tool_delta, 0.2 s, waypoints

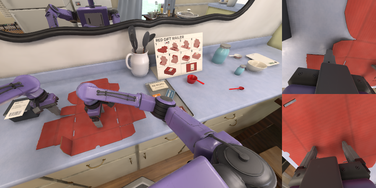R -228 536 327, 0 100 0, -14 0 99, 85. L -475 518 353, 8 100 2, 95 -8 31, 0. Base. Camera 551, 0 72 69, 100 0 0

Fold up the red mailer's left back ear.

R500500514500500501501 L502529477463500500501 B500500500
